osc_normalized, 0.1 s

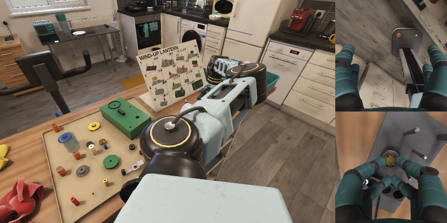R -61 -724 57, 9 12 -99, 82 -57 0, 11, tips 19 -14 131, 19 13 131, -19 6 130, -19 -5 130. L 327 226 282, 0 0 -100, 0 -100 0, 112, tips 19 66 131, 19 -66 131, -19 -66 131, -19 66 131. Base. Head -83 41. Camera 61 -85 565, 9 -75 -66, -99 -12 0

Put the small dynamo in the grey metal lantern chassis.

[0.000, 0.000, -0.014, 0.000, 0.000, 0.000, 1.00, 0.000, 0.000, 0.000, 0.000, 0.000, 0.000, 0.000, 0.000, 0.000, 0.000, 0.000, 0.000, 0.000, 0.000, 0.000, 0.000, 0.000, 0.000, -1.00, 0.000, 0.000, 0.000, 0.000, 0.000, 0.000, 0.000, 0.000, 0.000, 0.000, 0.000, 0.000, 0.000, 0.000, 0.000, 0.000, 0.000]
